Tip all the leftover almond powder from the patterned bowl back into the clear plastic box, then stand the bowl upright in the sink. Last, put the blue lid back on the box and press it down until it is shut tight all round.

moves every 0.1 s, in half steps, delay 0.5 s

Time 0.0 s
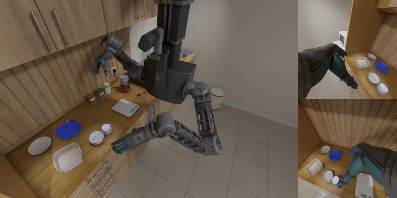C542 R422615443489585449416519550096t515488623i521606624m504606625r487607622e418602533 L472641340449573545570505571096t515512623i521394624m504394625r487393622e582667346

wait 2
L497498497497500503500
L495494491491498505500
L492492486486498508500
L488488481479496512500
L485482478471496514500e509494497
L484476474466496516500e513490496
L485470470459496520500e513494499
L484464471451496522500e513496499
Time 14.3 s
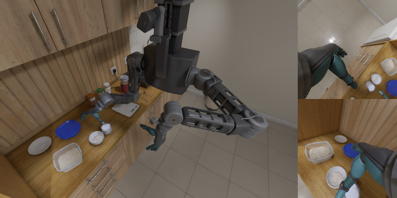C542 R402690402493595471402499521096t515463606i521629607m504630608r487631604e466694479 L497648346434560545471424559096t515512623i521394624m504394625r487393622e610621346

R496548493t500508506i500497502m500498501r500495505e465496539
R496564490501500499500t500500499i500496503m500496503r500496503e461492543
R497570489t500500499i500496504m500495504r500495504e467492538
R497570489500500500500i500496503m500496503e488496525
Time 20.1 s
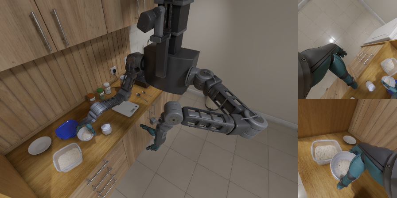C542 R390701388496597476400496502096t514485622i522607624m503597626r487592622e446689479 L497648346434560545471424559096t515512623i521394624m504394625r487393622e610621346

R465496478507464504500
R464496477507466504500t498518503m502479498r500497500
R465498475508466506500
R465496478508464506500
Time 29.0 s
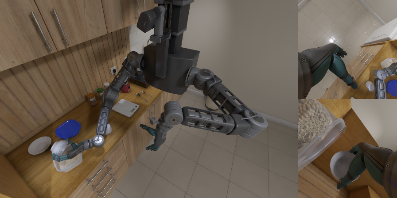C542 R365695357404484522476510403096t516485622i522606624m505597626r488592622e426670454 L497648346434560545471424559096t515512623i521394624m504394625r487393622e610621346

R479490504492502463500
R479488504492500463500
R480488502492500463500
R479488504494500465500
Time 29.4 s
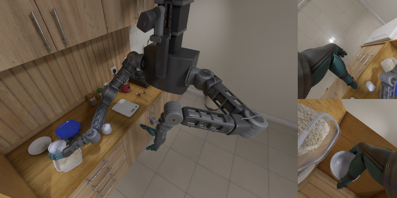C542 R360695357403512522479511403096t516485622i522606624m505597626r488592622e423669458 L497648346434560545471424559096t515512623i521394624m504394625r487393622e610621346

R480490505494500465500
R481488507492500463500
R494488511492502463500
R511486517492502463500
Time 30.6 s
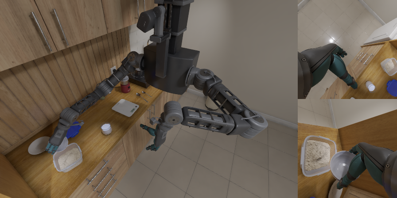C542 R361691364445583514488508401096t515485622i522606624m505597626r488592622e414663466 L497648346434560545471424559096t515512623i521394624m504394625r487393622e610621346

R538496519488526484500
R529498513486530488500
R525498512486532491500t498519503i497479505m501480498
R522498512485534493500
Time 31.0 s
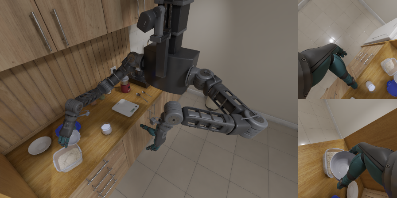C542 R377688373469595509489505401096t515485622i522606624m505597626r488592622e414666476 L497648346434560545471424559096t515512623i521394624m504394625r487393622e610621346

R522498512485534493500
R522498512487534493500
R524498510487534493500
R524498510486534494500
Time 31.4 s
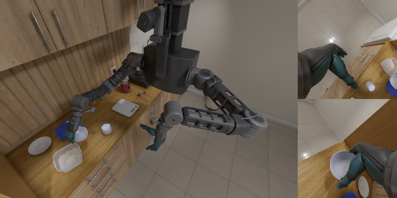C542 R387687378483599503472498404096t515485622i522606624m505597626r488592622e418671482 L497648346434560545471424559096t515512623i521394624m504394625r487393622e610621346

R524498513485534493500
R524498513485534493500
R524498510486532494500
R524498510487532493500
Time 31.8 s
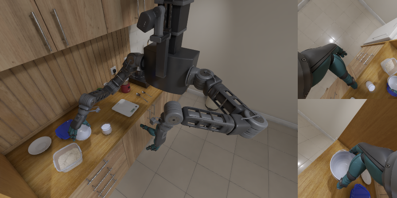C542 R392687380489599496448491415096t516485622i521608623m504597626r488592622e424676485 L497648346434560545471424559096t515512623i521394624m504394625r487393622e610621346

R522498512486534491500
R524498513485534493500
R525498512486534494500
R525500512487534493500
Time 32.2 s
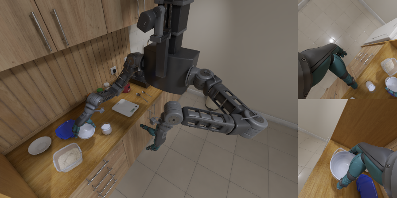C542 R397686382492599487428485433096t516485622i521608623m504597626r488592622e432682487 L497648346434560545471424559096t515512623i521394624m504394625r487393622e610621346

R524500510487532493500
R525498512485532493500
R525498512485534493500e537514492
R525500512487534493500
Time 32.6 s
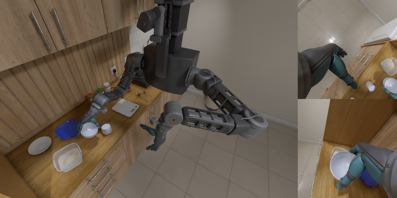C542 R402686385493597477412484455096t516485622i521608623m504597626r488592622e441687487 L497648346434560545471424559096t515512623i521394624m504394625r487393622e610621346

R524498510487534493500e528508492
R525498512485532493500e511502497
R525500512485532493500e503502500
R525500512487534493500e497500497
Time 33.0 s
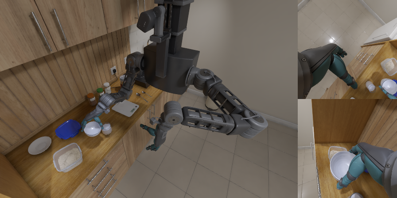C542 R408686387492595469403485480096t516485622i521608623m504597626r488592622e450691485 L497648346434560545471424559096t515512623i521394624m504394625r487393622e610621346

R525498509487532493500e507500490
R520498509487528493500
R515500507492520494500
R510500504494514497500
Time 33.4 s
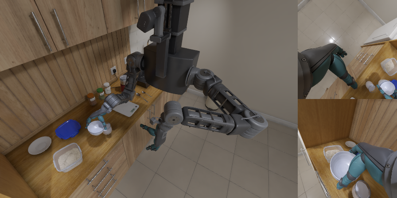C542 R413686389488591461401490507096t516485622i521608623m504597626r488592622e456692484 L497648346434560545471424559096t515512623i521394624m504394625r487393622e610621346

R504500502
hold
hold
hold
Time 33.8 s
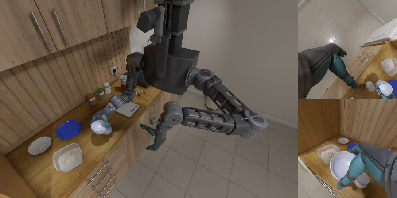C542 R418686392483588455405497531096t516485622i521608623m504597626r488592622e458693483 L497648346434560545471424559096t515512623i521394624m504394625r487393622e610621346

Rt496519503m502481498 B500500501
B500500504
B499500509
B499500514
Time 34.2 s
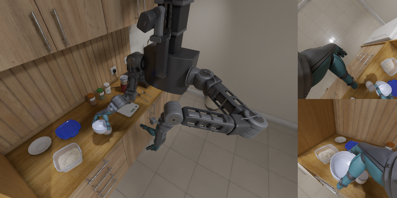C542 R420686392481587454407500537096t516485622i521608623m504597626r488592622e461693482 L497648346434560545471424559096t515512623i521394624m504394625r487393622e610621346

B498500518
B498500522
B498500527
B497500532
B496500536
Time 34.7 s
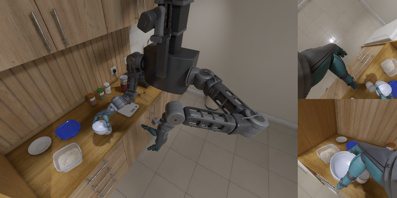C542 R421686390482587454406499535096t515485622i521608623m504597626r488592622e460693481 L500648346433560544470424558096t515512623i521394624m504394625r487393622e612621347

B495501540
B495501544
B494501548
B493501551
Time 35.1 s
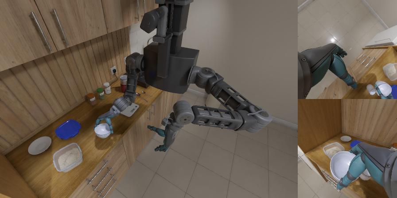C542 R427686383486587453404499528096t515485622i521608623m504597626r488592622e460693477 L509648344430560539466424556096t515512623i521394624m504394625r487393622e620621353

B492502555
B492503559
B491503562
B490504565
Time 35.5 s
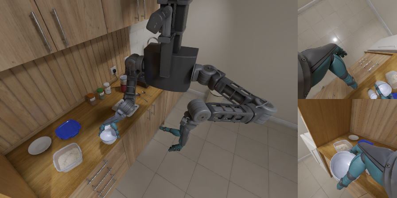C542 R439686372492587451401499516096t515485622i521608623m504597626r488592622e460693469 L525648344426560529459424551096t515512623i521394624m504394625r487393622e633621366

B489505568
B488506571
B487507574
B487508576
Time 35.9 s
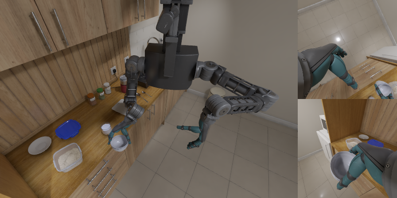C542 R459686360500587450400499499096t515485622i521608623m504597626r488592622e462693460 L548648347422560516451424543096t515512623i521394624m504394625r487393622e650621386

B487510578
B487512580
B487513582
Rt498519503 B487514583
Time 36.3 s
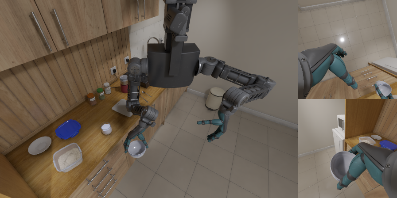C542 R486686350510587452402499478096t515485622i521608623m504597626r488592622e468693449 L576648356420560499443424532096t515512623i521394624m504394625r487393622e667621416

B487515584
B488516585
B489518586
B490519587
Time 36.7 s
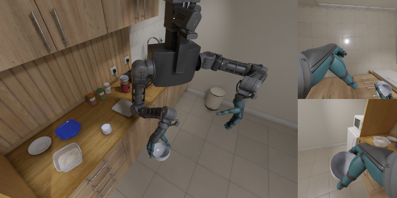C542 R521686347522587456411499455096t515485622i521608623m504597626r488592622e479693439 L607648375422560480437424518096t515512623i521394624m504394625r487393622e681621453

B491519587
B492520587
B494520586
B495520586
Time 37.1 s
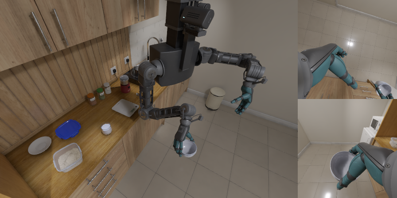C542 R560686353532587463425499434096t515485622i521608623m504597626r488592622e496693431 L636648402430560461435424501096t515512623i521394624m504394625r487393622e687621497

B497520585
B499520584
B499519583
B500518581
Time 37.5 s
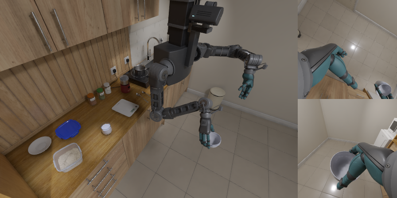C542 R599686369541587472445499416096t515485622i521608623m504597626r488592622e517693427 L660648436443560444437424484096t515512623i521394624m504394625r487393622e684621541

B502517579
B503516578
B503515576
B503514573
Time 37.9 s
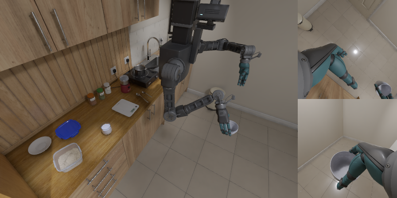C542 R635686392547587484468499405096t515485622i521608623m504597626r488592622e540693428 L677648472459560431443424468096t515512623i521394624m504394625r487393622e673621581

B504512570
B505511567
B505510565
B505509562
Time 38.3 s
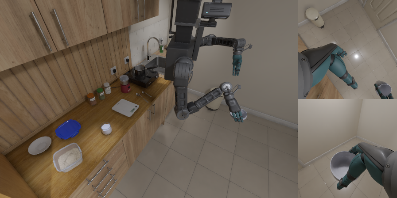C542 R663686420549587496492499400096t515485622i521608623m504597626r488592622e563693432 L684648508477560423452424455096t515512623i521394624m504394625r487393622e654621613

B504507558
B504506554
B504505551
B504505547
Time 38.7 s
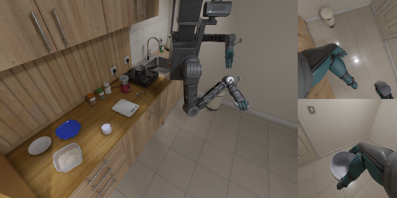C542 R682686448549587506513499401096t515485622i521608623m504597626r488592622e582693439 L685648538493560420463424446096t515512623i521394624m504394625r487393622e632621635

B503504543
B503503539
B503503535
B502503530
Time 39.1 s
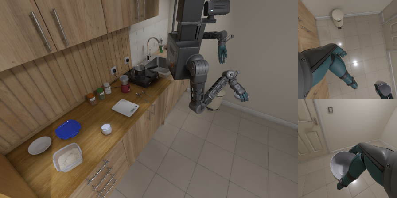C542 R694686472547587514530499405096t515485622i521608623m504597626r488592622e597693447 L680648562507560420473424441096t515512623i521394624m504394625r487393622e611621648

B502502526
B502501522
B501501517
B500500512
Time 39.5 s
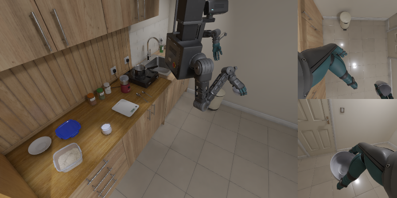C542 R699686491545587520542499409096t515485622i521608623m504597626r488592622e607693453 L674648578517560422481424438096t515512623i521394624m504394625r487393622e594621655

B500500508
hold
B501500503
B501500506
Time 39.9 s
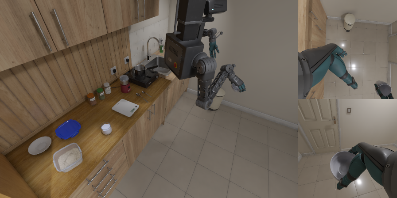C542 R702686502543587524549499413096t515485622i521608623m504597626r488592622e613693458 L670648587523560423485424436096t515512623i521394624m504394625r487393622e584621658

B501501511
B501501515
B501501520
B502501525
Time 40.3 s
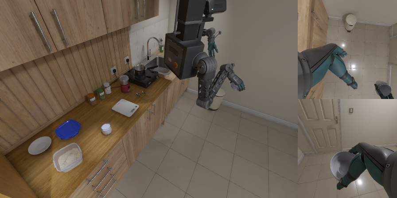C542 R702686505543587525551500414096t515485622i521608623m504597626r488592622e615693459 L669648589525560424487424436096t515512623i521394624m504394625r487393622e580621658

B503502530
B503502534
B503502538
B504503543
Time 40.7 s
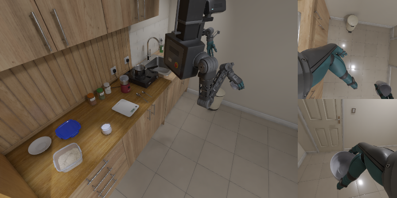C542 R703686510542587526554499416096t515485622i521608623m504597626r488592622e617693461 L667648593528560425489424436096t515512623i521394624m504394625r487393622e576621659

B505503547
B506503551
B507503554
B508503558
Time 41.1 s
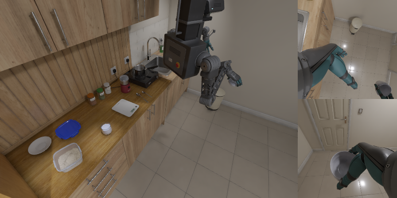C542 R704686524539587530562499421096t515485622i521608623m504597626r488592622e622693466 L660648603535560428495424435096t515512623i521394624m504394625r487393622e565621660

B509503561
B511503565
B512503568
B513503571
